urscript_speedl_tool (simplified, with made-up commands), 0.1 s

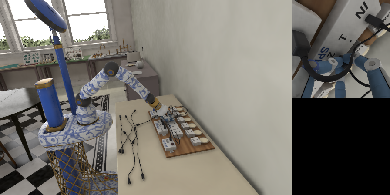R 128 694 1237, 60 79 14, 76 -62 20, 3, tips 0 -5 143, 12 5 146, -11 4 146. Base. Camera 750, -3 38 93, 100 9 0

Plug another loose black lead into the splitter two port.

speedl(in_tool([0.004, -0.018, 0.017, 0.00, 0.00, 0.00]), a=5)
rq_move(255)
set_thumb([0.000, 0.000, 0.000])
set_index([0.000, 0.000, 0.000])
set_middle([0.000, 0.000, 0.000])
set_base([0.000, 0.000, 0.00])
